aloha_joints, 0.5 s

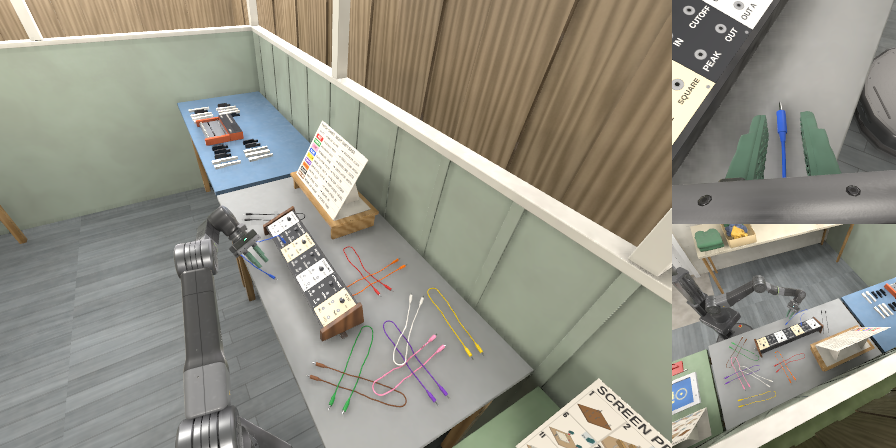R joints -41 77 32 -33 110 -39, 633 281 73, -10 -77 -63, -99 16 -4, 26. Torso joints 461. Base. Camera -45 -315 1012, 70 30 -65, 42 -91 2
[-0.723, 1.342, 0.557, -0.574, 1.925, -0.678, 0.23, 0.461, 0.000, 0.000, 0.000]

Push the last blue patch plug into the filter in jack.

[-0.709, 1.379, 0.547, -0.569, 1.909, -0.703, 0.23, 0.461, 0.000, 0.000, 0.000]
